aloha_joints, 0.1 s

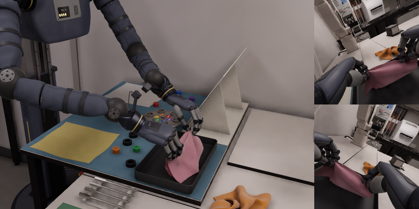R joints 42 30 -57 70 42 -23 30, 680 -130 91, 24 36 -90, 93 18 31, 0, tips 13 53 119, 22 47 123, 3 57 126, -13 48 122, -28 50 109. L joints 32 7 -49 74 -15 -51 72, 656 4 91, 34 -21 -92, -94 -17 -31, 0, tips 16 -52 122, 21 -70 125, 4 -66 125, -12 -65 122, -28 -67 109. Torso joints 770. Base. Camera 1152 -938 670, -50 76 -41, 83 56 2
[0.566, 0.116, -0.848, 1.299, -0.258, -0.895, 1.249, 0.00, 0.016, -0.052, 0.122, 0.021, -0.070, 0.125, 0.004, -0.066, 0.125, -0.012, -0.065, 0.122, -0.028, -0.067, 0.109, 0.727, 0.526, -0.992, 1.226, 0.738, -0.393, 0.523, 0.00, 0.013, 0.053, 0.119, 0.022, 0.047, 0.123, 0.003, 0.057, 0.126, -0.013, 0.048, 0.122, -0.028, 0.050, 0.109, 0.770, 0.000, 0.000, 0.000]

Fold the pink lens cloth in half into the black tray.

[0.517, 0.122, -0.853, 1.340, -0.354, -0.880, 1.299, 0.00, 0.016, -0.055, 0.121, 0.021, -0.069, 0.125, 0.004, -0.063, 0.125, -0.012, -0.065, 0.122, -0.028, -0.067, 0.109, 0.659, 0.540, -0.942, 1.277, 0.652, -0.358, 0.555, 0.00, 0.019, 0.071, 0.107, 0.019, 0.034, 0.116, 0.004, 0.045, 0.120, -0.013, 0.048, 0.122, -0.027, 0.050, 0.109, 0.770, 0.000, 0.000, 0.000]
